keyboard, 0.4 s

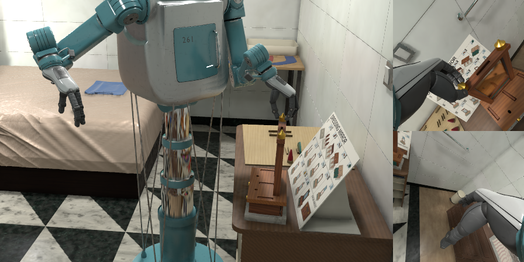R -349 437 1187, 0 100 1, 65 1 -76, 96, tips 15 -12 123, 21 106 124, 4 106 125. L 303 523 1443, 3 100 -1, -92 3 39, 18, tips 16 -29 124, 24 -62 125, 6 -63 125. Base. Camera 832, 1 38 93, 100 -1 0

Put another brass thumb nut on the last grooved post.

L> a1 f1 s1 e15 x15
